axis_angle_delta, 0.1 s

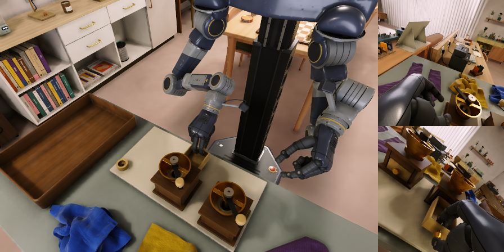R 414 -42 853, 21 0 -98, 98 -1 21, 18, tips 15 31 124, 24 64 125, 6 64 125, -10 43 56, -22 42 51. L 473 224 1026, 43 -63 -64, -82 -57 0, 14, tips 15 -26 125, 15 -67 125, 6 -43 74, -10 -40 66, -21 -39 59. Base. Camera 855 217 1515, -56 -40 -73, -55 84 -4

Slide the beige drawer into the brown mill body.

right position: 0.2 0.0 -0.2; rotation: -0.14 0.89 0.43 1.2; gripper: 0.4; thumb: 0.3 2.7 -1.1; index: -0.2 -1.3 -0.4; middle: 0.0 -1.4 -0.6; ring: 0.0 -0.1 0.0; little: 0.1 -0.1 0.0
left position: 0.0 0.0 0.0; gripper: 1.4; thumb: 0.0 0.1 0.0; index: 0.0 0.0 0.0; middle: 0.0 0.0 0.0; ring: 0.0 0.0 0.0; little: 0.0 -0.1 0.0
base: 0.0 0.0 0.0
